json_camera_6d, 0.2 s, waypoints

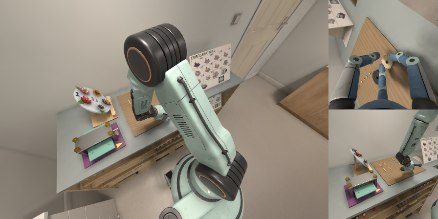R 25 23 752, 57 5 82, -57 75 34, 30, tips 0 -17 147, 16 16 147, -26 11 151. Base. Camera 691, 0 -57 -82
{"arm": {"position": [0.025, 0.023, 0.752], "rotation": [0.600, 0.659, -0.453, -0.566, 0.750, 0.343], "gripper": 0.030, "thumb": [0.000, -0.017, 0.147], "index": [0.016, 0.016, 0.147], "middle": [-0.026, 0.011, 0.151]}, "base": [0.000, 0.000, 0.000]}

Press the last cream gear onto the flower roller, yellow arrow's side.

{"arm": {"position": [0.025, 0.015, 0.740], "rotation": [0.599, 0.659, -0.455, -0.565, 0.751, 0.343], "gripper": 0.014, "thumb": [0.000, -0.018, 0.147], "index": [-0.004, 0.012, 0.137], "middle": [-0.007, 0.010, 0.146]}, "base": [0.000, 0.000, 0.000]}
